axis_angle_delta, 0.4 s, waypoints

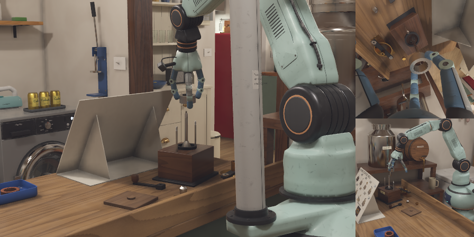R 572 -8 275, 26 -15 -95, 87 -40 30, 106, tips 0 -112 126, 31 16 153, -33 17 154. Base. Camera -766 710 457, 88 -45 -17, -46 -89 -1

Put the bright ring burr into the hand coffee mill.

position: 1.4 0.1 -0.9; rotation: 0.01 -0.27 -0.96 10.8; gripper: 9.2; thumb: 0.0 0.0 0.0; index: -0.8 -0.1 -0.1; middle: 0.8 -0.2 -0.1
base: 0.0 0.0 0.0
